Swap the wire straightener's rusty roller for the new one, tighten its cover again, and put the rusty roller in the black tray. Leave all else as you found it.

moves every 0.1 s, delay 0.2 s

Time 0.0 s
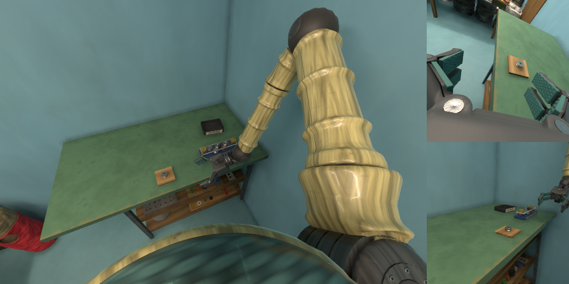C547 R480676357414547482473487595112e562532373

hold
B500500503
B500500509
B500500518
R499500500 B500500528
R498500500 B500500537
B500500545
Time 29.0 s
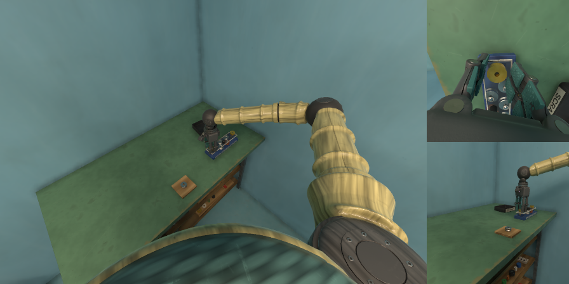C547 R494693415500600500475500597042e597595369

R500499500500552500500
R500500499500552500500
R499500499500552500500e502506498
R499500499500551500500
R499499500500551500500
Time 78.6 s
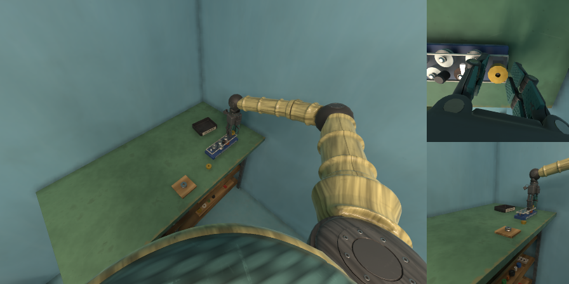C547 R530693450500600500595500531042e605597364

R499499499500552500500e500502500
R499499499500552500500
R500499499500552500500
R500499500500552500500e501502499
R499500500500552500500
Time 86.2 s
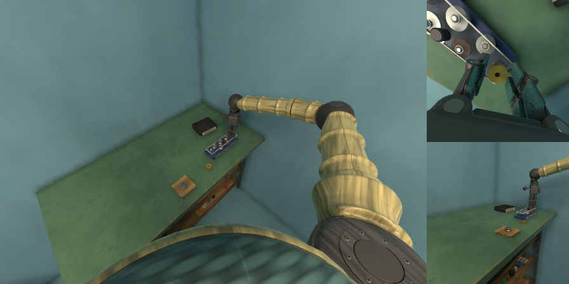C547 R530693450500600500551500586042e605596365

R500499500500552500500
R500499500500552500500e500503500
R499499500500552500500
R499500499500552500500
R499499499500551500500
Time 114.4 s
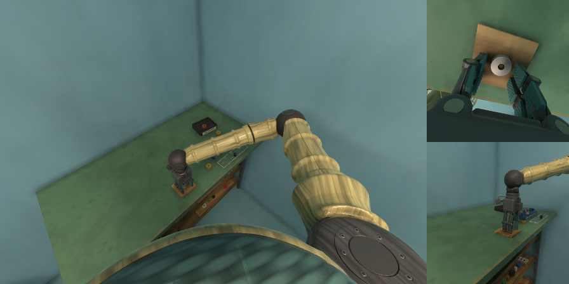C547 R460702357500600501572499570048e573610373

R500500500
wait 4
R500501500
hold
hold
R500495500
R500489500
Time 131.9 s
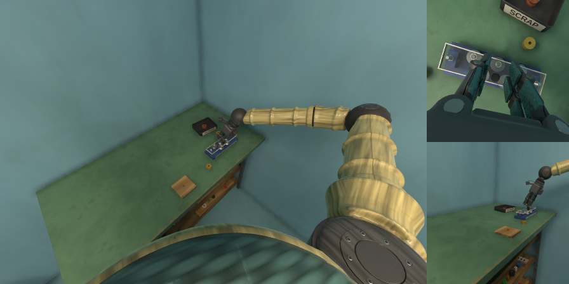C547 R513684431470591527569501573046e623588354

R493497530496485491500
R492501533495485490500e462503523
R492501534495485490500
R493502533496484490500
R493502533496484490500
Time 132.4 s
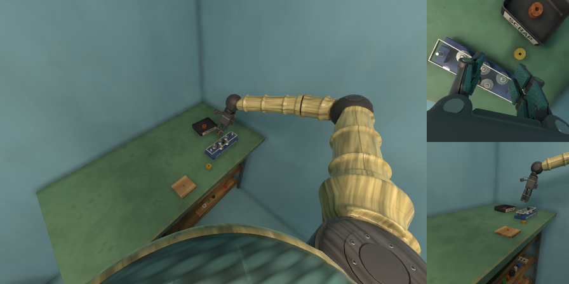C547 R510681446480597512548499588056e606588365

R493506530496485490500
R494513525497486490500
R496521515498488492500
R499525506499490493500
R501519501501494495500
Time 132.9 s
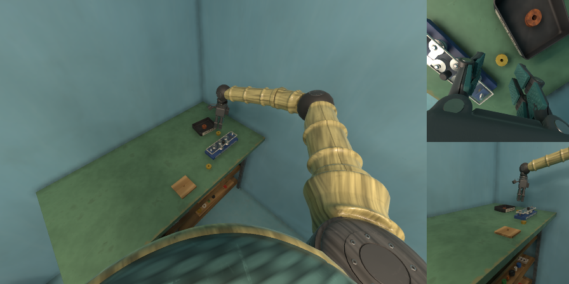C547 R508685462495600500521501598056e583591375

R500508499501498498500
hold
hold
hold
R500500500
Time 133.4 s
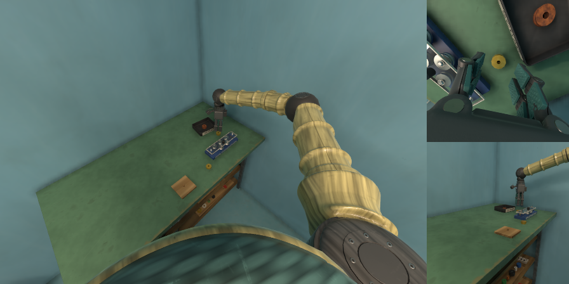C547 R507692462500600499514501599056e579593376

R500500500
R500501500
hold
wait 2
R500512500
R499524500
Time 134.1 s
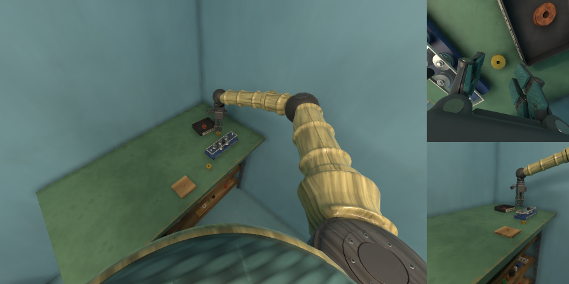C547 R508692463500600499514501599056e579593375

R499527499
R498520500
R500516499
R499513499
R499508500
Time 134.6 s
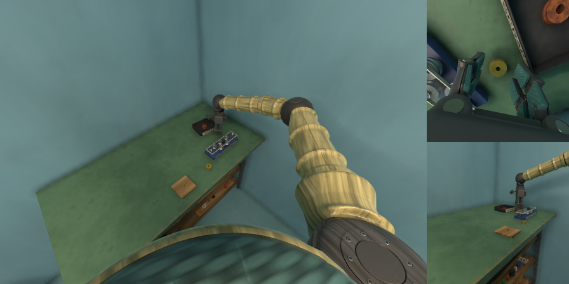C547 R508703462500600499514501599056e575599375

R499504500
hold
hold
R500499499501500500464
hold
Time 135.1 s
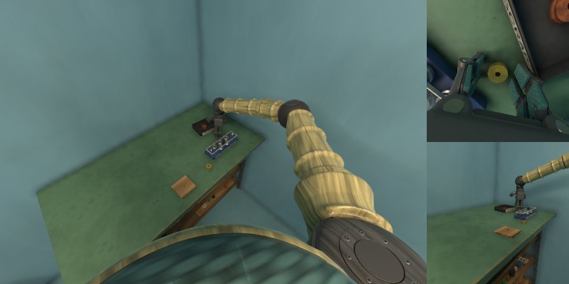C547 R508707463500600499514501599056e574600375

R500500500500500500500
hold
R499499499
hold
hold
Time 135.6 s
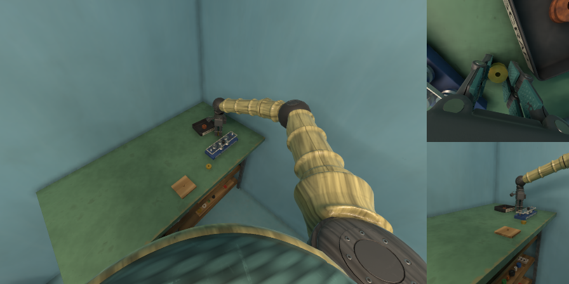C547 R508707463500600500514500599029e574600375

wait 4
R499498499
hold
hold
hold
R500483500500487500500
R500466499500474500500e512486500
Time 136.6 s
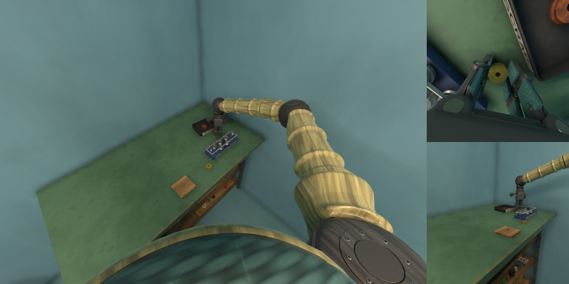C547 R507706462500600500514500599029e575600375

R502452498500464500500
R505450496500458500500
R511459493500453500500
R519473489500450499500
R527486485500450499500
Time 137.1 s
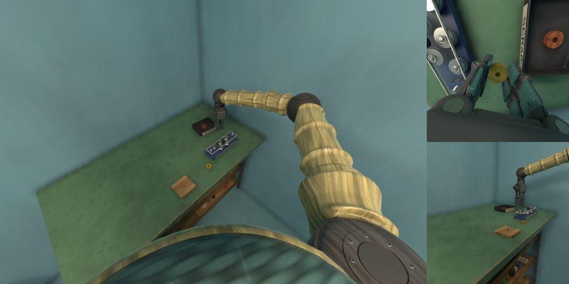C547 R509686462500600501456499590029e584589374

R531494483499450500500e536496486
R532497482499450500500e534499486
R531500482500452500500e532498486
R524504486500460500500e525499488
R515509490500469499500
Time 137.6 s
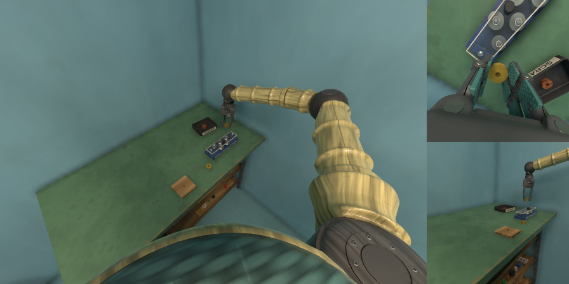C547 R524681453500600500401500517029e603586367

R506514495500476499500
R502517499500482500500
R500512499500490500500
hold
hold
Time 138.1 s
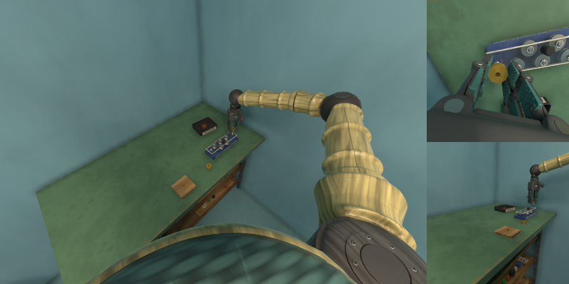C547 R530687449500600500405500468029e606587366

R499498499500500500500
R499499500
hold
hold
hold
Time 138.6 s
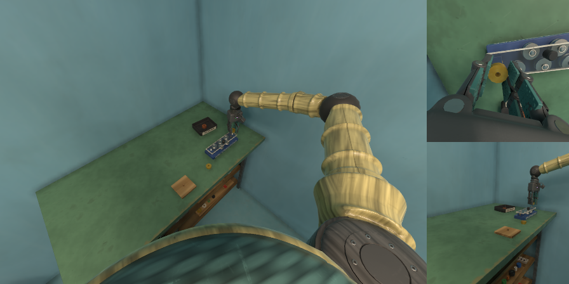C547 R530687449500600500406500467029e605587366

R499500499
R500502500
R500504500
R499504500
R499504499
R499503499
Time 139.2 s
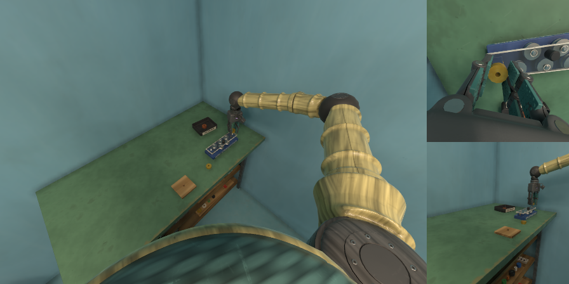C547 R530689449500600500406500467029e605588366

R500503499
R500504500
R499504500
R499504500
R500503499
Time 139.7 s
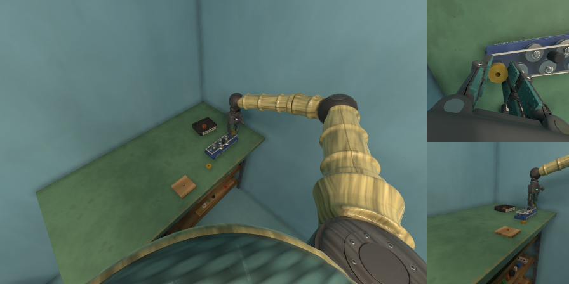C547 R530692450500600500406500467029e604589366

R499499499
hold
hold
hold
hold
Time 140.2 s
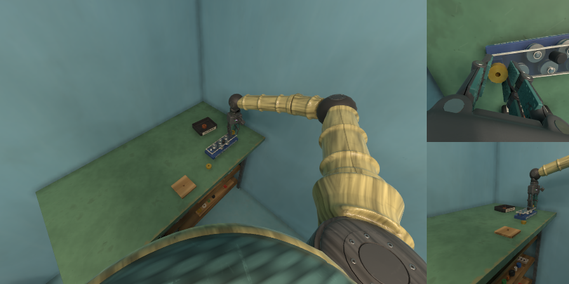C547 R530692449500600500406500467029e604589366

hold
R499499499499522500500
R499500499499543500500
R499500499499551500500
R499500499499552500500e502502498
R499500499500552501500
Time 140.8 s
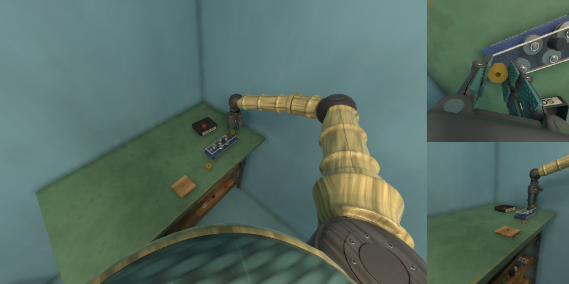C547 R530692450500600500400500507029e604589366

R500500499500552501500
R500500499499552501500
R499500499500552501500
R499500499500552501500e500502500
R499500499500552501500
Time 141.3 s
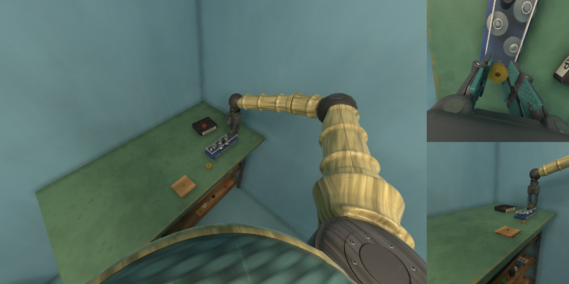C547 R530692450500600500451500587029e604588366

R500499499500552501500
R500499499500552501500e501502500
R499499499500552500500
R499499499500552500500
R499499500500552501500
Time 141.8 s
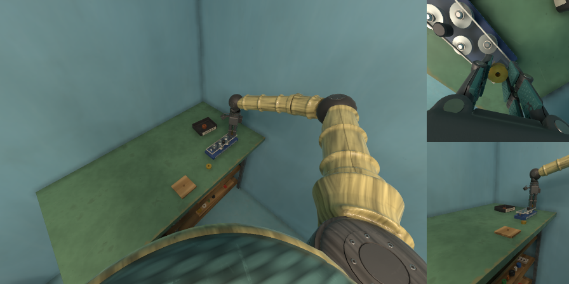C547 R530693450500600500544500590029e604589366

R500499500500552501500e502503499
R500499499500553501500
R500499500500552501500
R500499500500552501500
R499499500500552501500e500502500
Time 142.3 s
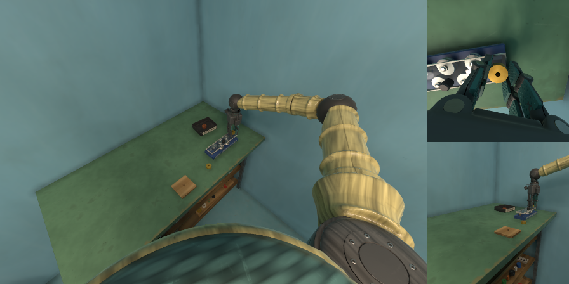C547 R530692450500600501599500512029e604589366

R499499500500552501500
R500499499500551501500
R500499499500552501500
R500499500500552501500e500502500
R499499500500552501500
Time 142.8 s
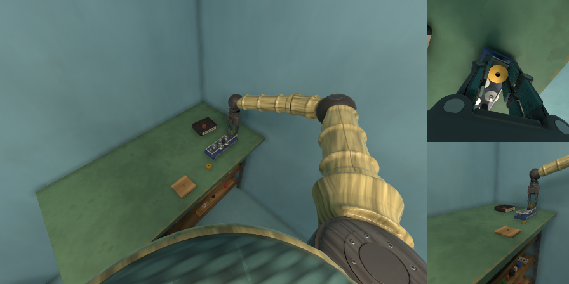C547 R530692450501600500566500425029e604588366

R499499500500552501500
R499499500500551501500
R500499500500536500500e503502498
R500499500500516500500
hold
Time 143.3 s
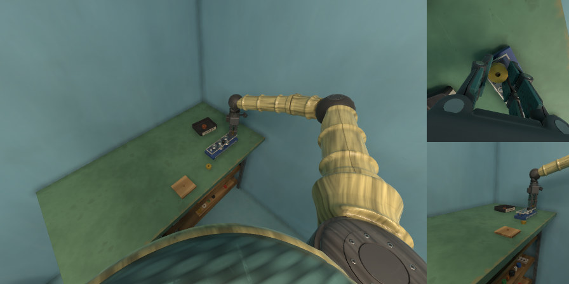C547 R530693450500600500478500402029e604590367

hold
R499499500500499500513
hold
hold
hold
